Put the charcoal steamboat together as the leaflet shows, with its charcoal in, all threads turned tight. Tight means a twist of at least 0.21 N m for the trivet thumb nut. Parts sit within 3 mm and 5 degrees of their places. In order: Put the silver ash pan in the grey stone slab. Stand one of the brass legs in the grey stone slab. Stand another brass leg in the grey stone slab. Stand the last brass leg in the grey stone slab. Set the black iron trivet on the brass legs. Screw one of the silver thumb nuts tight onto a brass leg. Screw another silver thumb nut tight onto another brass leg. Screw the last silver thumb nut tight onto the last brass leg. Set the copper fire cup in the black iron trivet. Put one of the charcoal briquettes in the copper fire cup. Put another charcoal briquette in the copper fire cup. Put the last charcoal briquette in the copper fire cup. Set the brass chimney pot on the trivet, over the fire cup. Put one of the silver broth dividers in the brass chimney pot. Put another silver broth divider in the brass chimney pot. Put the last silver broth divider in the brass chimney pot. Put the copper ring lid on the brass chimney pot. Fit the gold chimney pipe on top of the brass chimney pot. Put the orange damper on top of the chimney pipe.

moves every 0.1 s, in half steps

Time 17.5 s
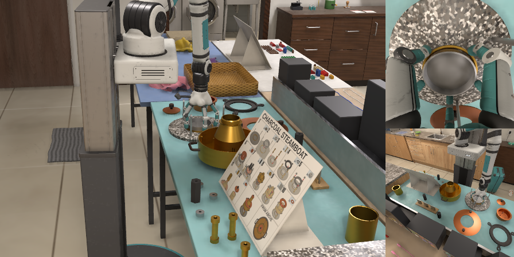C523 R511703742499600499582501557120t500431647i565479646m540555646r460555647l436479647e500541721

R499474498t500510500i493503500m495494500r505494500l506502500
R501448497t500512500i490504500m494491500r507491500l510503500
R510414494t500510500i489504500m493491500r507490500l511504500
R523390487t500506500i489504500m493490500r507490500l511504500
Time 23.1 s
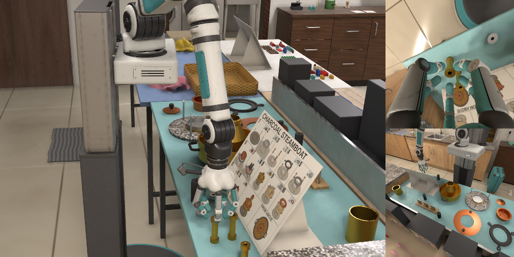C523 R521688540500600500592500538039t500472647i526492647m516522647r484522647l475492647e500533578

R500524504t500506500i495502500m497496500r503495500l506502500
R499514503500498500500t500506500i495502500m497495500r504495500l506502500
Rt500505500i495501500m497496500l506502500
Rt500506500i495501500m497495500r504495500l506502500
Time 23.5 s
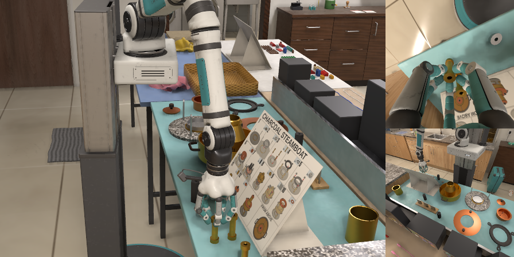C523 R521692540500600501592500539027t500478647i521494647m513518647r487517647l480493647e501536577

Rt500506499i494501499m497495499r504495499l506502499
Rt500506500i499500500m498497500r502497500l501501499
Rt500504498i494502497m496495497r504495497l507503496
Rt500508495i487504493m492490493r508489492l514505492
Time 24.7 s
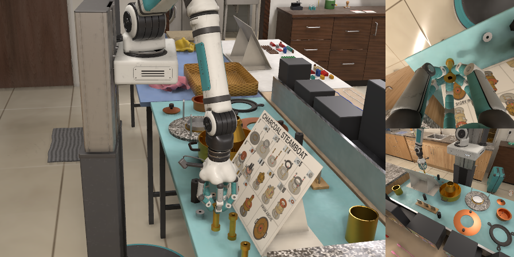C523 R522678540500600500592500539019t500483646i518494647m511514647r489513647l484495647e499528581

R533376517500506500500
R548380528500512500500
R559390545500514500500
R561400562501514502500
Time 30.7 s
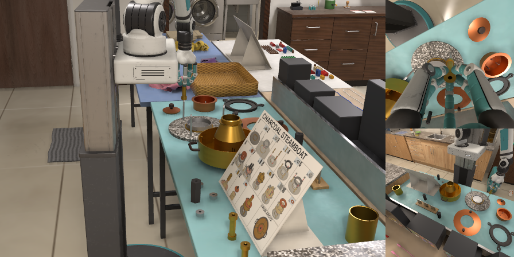C523 R494664762500600500592500539019t500483646i518494647m510514646r490513647l484494647e480514710

R499510496
R499508498
R499502498i481504490l520502489
hold
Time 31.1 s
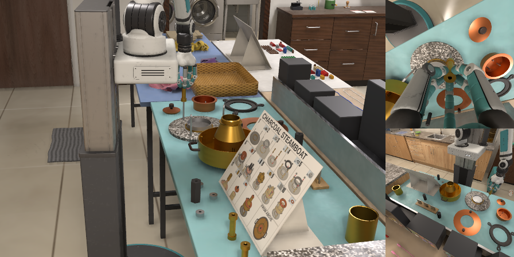C523 R493666762500600500592500539019t500483646i518494646m510514646r490513647l484494647e480515711

hold
hold
R499518498
R499540498
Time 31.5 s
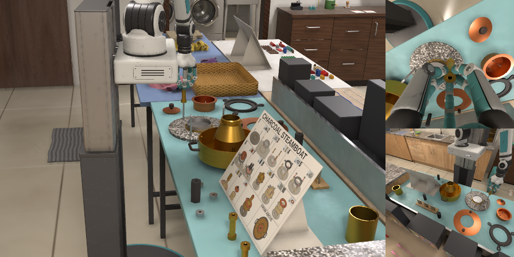C523 R493669762500600500592500539019t500482646i518494647m510514646r490513647l484494647e480516712

R499558498
R499562498
R500564496
R500560496
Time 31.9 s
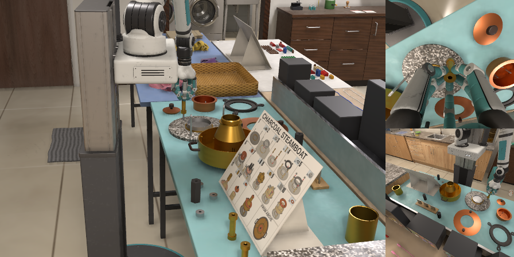C523 R493682762500600500592500539019t500482646i518494647m511514646r490513647l484494647e482526719

R500550496
R500536496
R500518494
hold
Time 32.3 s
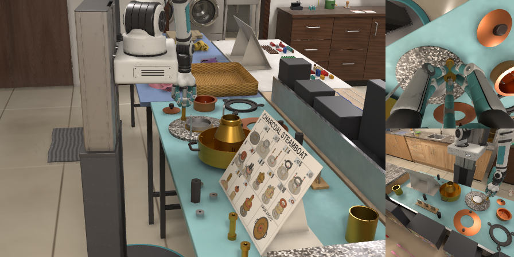C523 R493689762500600500592500539018t500482646i518494647m511514646r490513646l484494647e483532723

hold
Rt500510495i485504492m491490493r510490492l515502492
Rt500503499i495502498m497496498r503496498l505501498
Rt500499500i501500500m500501500r500501500l499500500
hold
R500500496t500499500m500500499r500501500l499499500
Ri500500499m500500499r499501499
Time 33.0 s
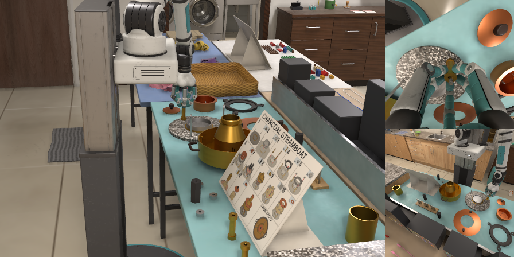C523 R493689762500600500592500539022t500481647i521493648m512516647r490515647l483494647e483532723

Rt500497499i502499499m501502499r498502499l497499499
Rt500493499i505498499m503505499r495506499l493498499
Rt500490499i509497499m505509499r494508500l490497499
Rt500493500i507498499m504507500
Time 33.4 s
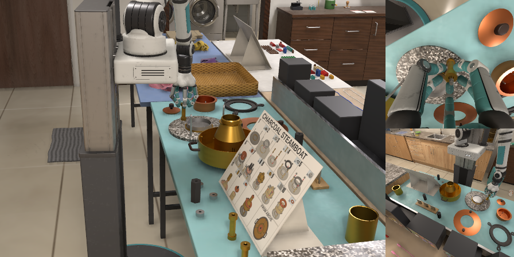C523 R494689762500600500592500539037t500473646i526491646m516521646r485520646l476492646e483532723

Ri503499500m502504501
R497482499l498500501
R499460498
R515436494500502500500
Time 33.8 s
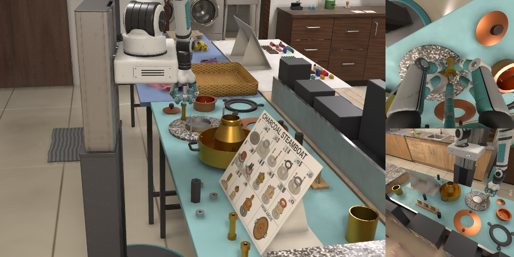C523 R494683762500600500592500539042t500471646i528491646m517524647r483523646l473491647e483529721

R538418487500506500500
R564414470
R583420450500500500500
R588432430500494500500
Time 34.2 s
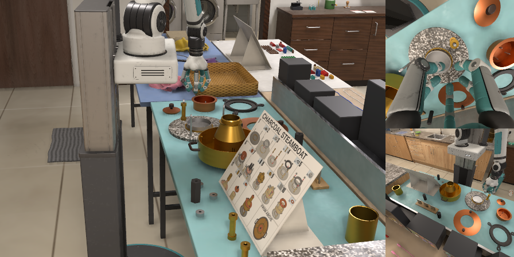C523 R506668756500600500593500537042t500471646i528491646m517524647r483523646l473491647e488516709

R585442417500494500500
R581450405500494500500
R575454397
R569456393497496499500
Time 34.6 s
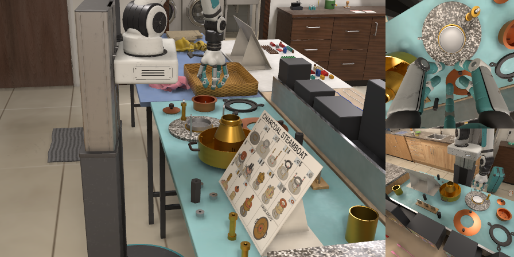C523 R525656734499600501591501541042t500471646i528491646m517524647r483523646l473491647e495506693

R563460389
R559464384
R556466381
R551468379
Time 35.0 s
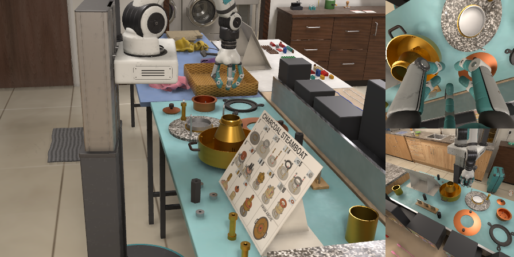C523 R538648710499600500591501542042t500471646i528491646m517524647r483523646l473491647e497499678

R548472378499502498500
R543474375499504498500
R540474374497506499500
R537476371497506499500
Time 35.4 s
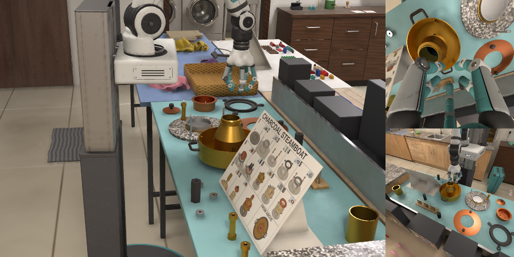C523 R547643683500600501592500539042t500471646i528491646m517524647r483523646l473491647e497495663

R534480370498506501500
R529482368498508501500
R527484369497508499500
R525486367497508499500
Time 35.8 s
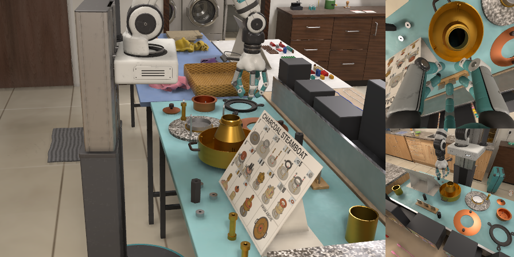C523 R554639656499600501594500535042t500471646i528491646m517524647r483523646l473491647e496493652

R521488364497506499500
R517490364497506499500
R515492365
R511494364498504501500
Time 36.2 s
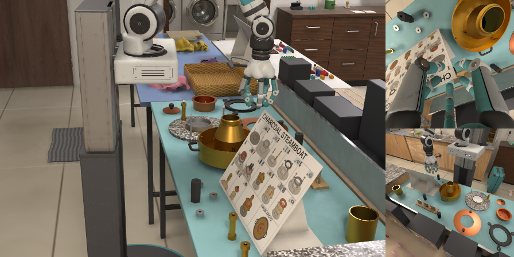C523 R557637628500600501595500531042t500471646i528491646m517524647r483523646l473491647e497493641

R508498363
R502502364
R497506363497500499500
R491512364
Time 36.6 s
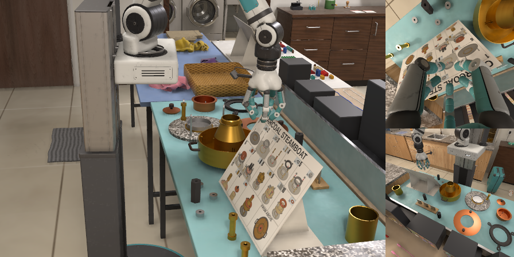C523 R558638603499600501595500530042t500471646i528491646m517524647r483523646l473491647e500496630

R487516365497498499500
R482522367498496501500
R474528370498494501500
R466540376498494501500
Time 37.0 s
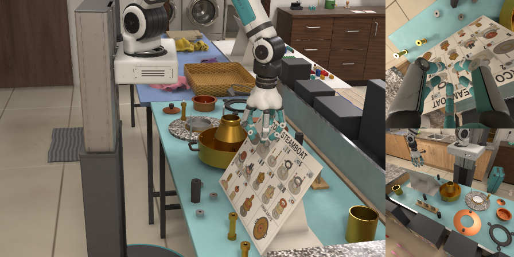C523 R553643571499600501594500533042t500471646i528491646m517524647r483523646l473491647e502502616

R458550383497492499500
R452564394497490499500
R446576407497490499500
R443592428498488501500
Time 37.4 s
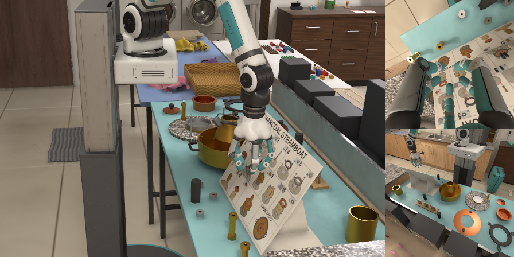C523 R542658550500600501592500540042t500471646i528491646m517524647r483523646l473491647e503512600

R443606449498484501500
R457610472498488501500
R474604489
R488584498
